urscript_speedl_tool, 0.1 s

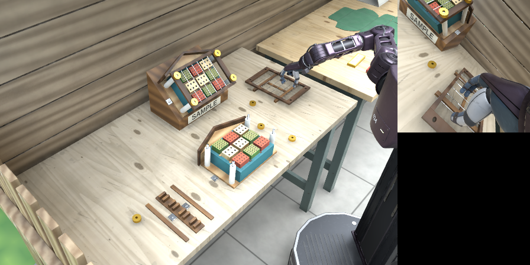R 389 983 1392, -1 100 0, -76 0 65, 41, tips 13 13 105, 20 66 105, 6 66 105, -8 33 55, -18 33 50. Base. Camera 1076, 0 67 74, 100 0 0

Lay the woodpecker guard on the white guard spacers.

speedl(in_tool([-0.145, -0.098, 0.091, -0.03, -0.05, 0.22]), a=5)
rq_move(125)
set_thumb([0.000, 0.000, 0.000])
set_index([0.000, 0.000, 0.000])
set_middle([0.000, 0.000, 0.000])
set_ring([0.000, 0.000, 0.000])
set_little([0.000, 0.000, 0.000])
set_base([0.000, 0.000, 0.00])
